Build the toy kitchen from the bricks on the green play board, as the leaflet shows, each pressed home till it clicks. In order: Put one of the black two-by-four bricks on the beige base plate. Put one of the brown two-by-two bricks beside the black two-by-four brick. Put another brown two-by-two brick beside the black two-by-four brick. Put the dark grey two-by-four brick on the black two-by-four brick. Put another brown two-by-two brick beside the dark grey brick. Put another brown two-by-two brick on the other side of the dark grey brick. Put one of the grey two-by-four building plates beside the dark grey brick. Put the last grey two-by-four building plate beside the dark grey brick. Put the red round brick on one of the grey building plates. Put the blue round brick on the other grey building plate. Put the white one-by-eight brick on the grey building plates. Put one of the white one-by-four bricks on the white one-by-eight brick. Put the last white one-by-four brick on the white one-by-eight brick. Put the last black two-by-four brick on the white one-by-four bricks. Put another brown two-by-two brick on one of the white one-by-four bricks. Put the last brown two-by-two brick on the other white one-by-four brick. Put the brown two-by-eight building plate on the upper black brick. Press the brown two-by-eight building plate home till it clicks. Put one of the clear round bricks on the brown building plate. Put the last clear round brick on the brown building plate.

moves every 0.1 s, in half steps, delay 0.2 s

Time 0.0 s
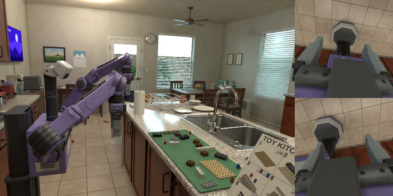C510 R466573459500600500528500404094e419561405 L466548570500600500528500404094e395537581

hold
R500496500 L500496500
R500488500e500488500 L500488500e500488500
R500476500e500476500 L500476500e500476500
R500462500e502462499 L500462500e498458501
R498448501e500448500 L498448501e502450499
R498434501e498436504 L498434501e509450495
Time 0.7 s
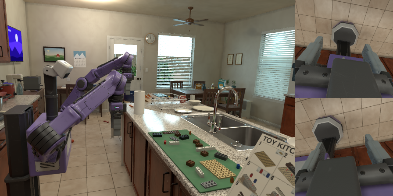C510 R466571459500600500528500404094e419558405 L466546570500600500528500404094e395534581

R500432500e496434505 L500430500e510450494
R500432500e496434505 L500432500e509448492
R500440500e498440501 L502440499e505444497
R500442500e500442500 L500442500e502442499
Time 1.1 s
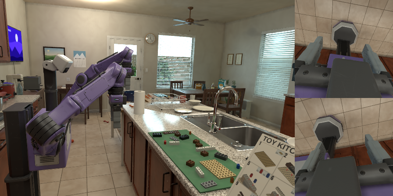C510 R466563459500600500528500404094e419551405 L466538570500600500528500404094e396529580

R500442500e500442500 L500440500e502442499
R500440500e500440500 L501438502e501440497
R498438501e500438500 L501438502e502440499
R498438501e500438500 L500438500e500440500
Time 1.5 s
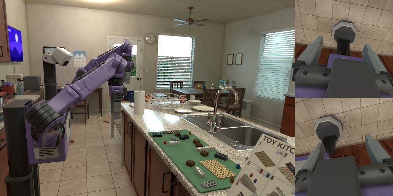C510 R466554459500600500528500404094e418542405 L466529570500600500528500404094e396520580

R500438500e500440500 L500438500e500440500
R500438500e500440500 L500438500e500440500
R500440500e502442499 L500440500e498438501
R500440500e500440500 L500440500e499440503
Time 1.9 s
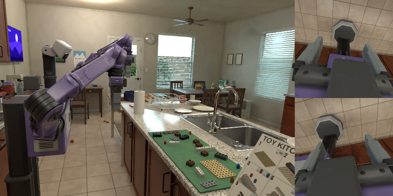C510 R466544459500600500528500404094e418532405 L466519570500600500528500404094e396511580

R500442500e500442500 L500440500e499440503
R500440500e500440500 L498440501e498440501
R498440501e500442500 L498440501e500440500
R498444501e502444499 L500444500e498440501
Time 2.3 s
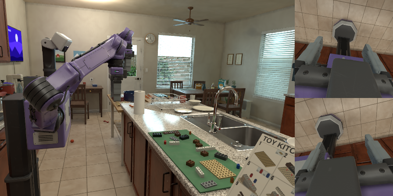C510 R466535459500600500528500404094e418523405 L466510570500600500528500404094e396501580

R498450501e502450496 L500450500e491436505
R500462500e504460495 L500462500e489444509
Le490460506
hold
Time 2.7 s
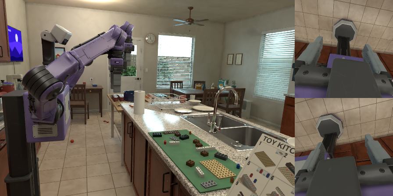C510 R466526459500600500528500404094e419513405 L466501570500600500528500404094e395490581

L500496500
hold
R500498500
hold
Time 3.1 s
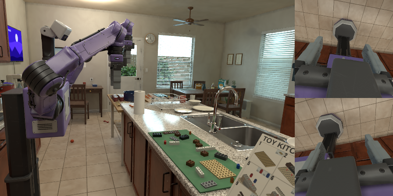C510 R466524459500600500528500404094e419512405 L466499570500600500528500404094e395487581

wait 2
R499500503499498503500
R499504505499492505500
R499510510497484511500
R496516514497476518500e504476519
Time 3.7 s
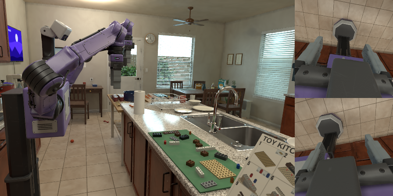C510 R466524460499600500529500404094e419511405 L466499570500600500528500404094e395487581

R495520519496470525500e502466527
R493524523498464532500e502458536
R492526526499458538500e505454544
R492528526502454543500e507450552
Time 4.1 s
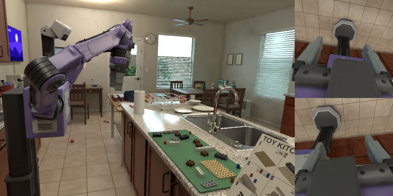C510 R466526461490599497540502408094e420509407 L466499570500600500528500404094e395487581

R493530527508452546500e506446559
R495528526514452548500e504442567
R496526525521454548500e503442577
R501522525528456544500e501442585
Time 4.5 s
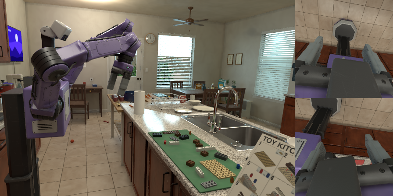C510 R464531466466594494561517423094e421499417 L466499570500600500528500404094e395487581

R505516525535460540500e501444592
R514510524542464533500e497446599
R521504520548468523500e496450604
R530500508551478512500e492456609
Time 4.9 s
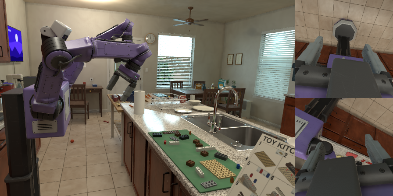C510 R465534469448585497569540440094e421492427 L466499570500600500528500404094e395487581

R534498487543496503500e487464605
R537498460527522496500e484472592
R537500432508550490500e483478577
R537496416492570486500e480482569
